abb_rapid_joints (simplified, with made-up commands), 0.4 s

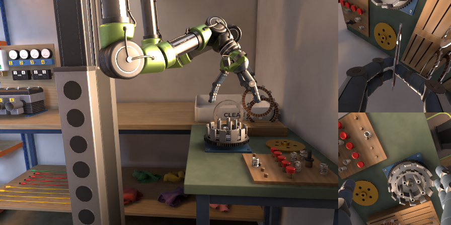R joints -40 -6 117 -38 -91 -130, 403 -52 1043, 0 -11 -99, -94 34 -4, 126, tips 0 -75 146, 12 74 147, -12 74 147. L joints -4 -5 117 -15 -100 -70, 499 171 1053, 40 -40 -82, -14 86 -49, 0, tips 0 7 144, 12 -7 146, -12 -7 146. Torso joints 810. Base. Camera 296 -873 1167, -13 97 -20, 99 12 -3
T_ROB_R: MoveAbsJ [-40.3,-5.6,116.5,-38.2,-90.6,-129.6], v10, fine, tool0;
T_ROB_R: g_MoveTo 126.1;
T_ROB_R: Set_thumb [0.0,-74.9,145.6];
T_ROB_R: Set_index [11.5,73.7,146.7];
T_ROB_R: Set_middle [-11.5,73.7,146.7];
T_ROB_L: MoveAbsJ [-3.7,-4.5,117.2,-15.3,-100.3,-70.3], v10, fine, tool0;
T_ROB_L: g_MoveTo 0.0;
T_ROB_L: Set_thumb [0.0,7.0,143.8];
T_ROB_L: Set_index [11.5,-6.9,145.9];
T_ROB_L: Set_middle [-11.5,-6.8,145.9];
Set_torso [810.5];
Set_base [0.0,0.0,0.0];

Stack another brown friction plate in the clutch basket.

T_ROB_R: Set_thumb [0.0,-74.8,145.6];
T_ROB_R: Set_index [11.5,73.6,146.8];
T_ROB_R: Set_middle [-11.5,73.6,146.8];
T_ROB_L: MoveAbsJ [0.7,-15.3,121.9,1.7,-90.7,-61.1], v200, fine, tool0;
T_ROB_L: Set_thumb [0.0,-15.3,130.8];
T_ROB_L: Set_index [11.5,11.1,137.3];
T_ROB_L: Set_middle [-11.5,12.2,135.9];
